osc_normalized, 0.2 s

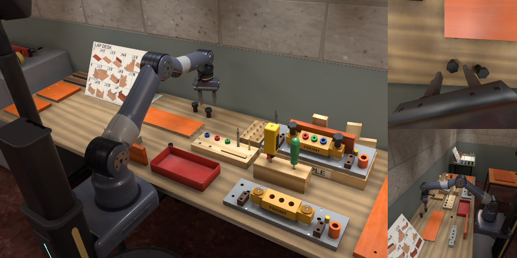R 700 45 81, 0 0 -100, -35 94 0, 52. Base. Camera -489 -814 899, 65 53 -55, 58 -81 -9

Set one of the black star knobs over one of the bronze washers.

[0.000, 0.001, -0.027, 0.000, 0.000, 0.000, 0.06, 0.000, 0.000, 0.000]
